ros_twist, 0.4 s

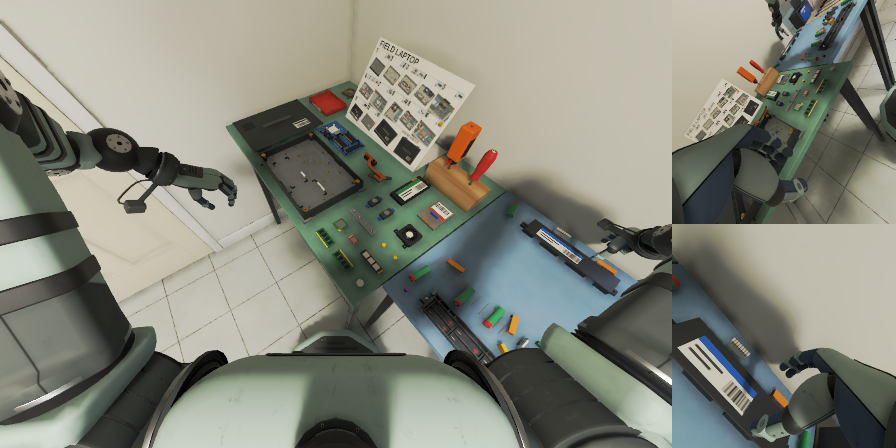R 370 -691 78, 0 0 -100, 58 -82 0, 66, tips 12 0 105, 20 79 105, 5 79 105, -8 34 56. L 445 272 180, 0 0 -100, -34 94 0, 30, tips 12 -18 104, 18 -61 105, 3 -61 105, -10 -61 102. Base. Head 0 58. Camera 123 -2 607, 53 0 -85, 0 -100 0

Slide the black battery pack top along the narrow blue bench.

right_twist: {linear: {x: -0.001, y: -0.002, z: -0.009}, angular: {x: 0.00, y: 0.00, z: 0.00}}
right_gripper: {position: 0.066}
right_thumb: {thumb_x: 0.000, thumb_y: 0.000, thumb_z: 0.000}
right_index: {index_x: 0.000, index_y: 0.000, index_z: 0.000}
right_middle: {middle_x: 0.000, middle_y: 0.000, middle_z: 0.000}
right_ring: {ring_x: 0.000, ring_y: 0.000, ring_z: 0.000}
left_twist: {linear: {x: 0.000, y: 0.000, z: 0.000}, angular: {x: 0.00, y: 0.00, z: 0.00}}
left_gripper: {position: 0.031}
left_thumb: {thumb_x: 0.000, thumb_y: 0.000, thumb_z: 0.000}
left_index: {index_x: 0.000, index_y: 0.000, index_z: 0.000}
left_middle: {middle_x: 0.000, middle_y: 0.000, middle_z: 0.000}
left_ring: {ring_x: 0.000, ring_y: 0.000, ring_z: 0.000}
cmd_vel: {linear: {x: 0.000, y: 0.000}, angular: {z: 0.000}}
head: {pan: 0.00, tilt: 0.00}
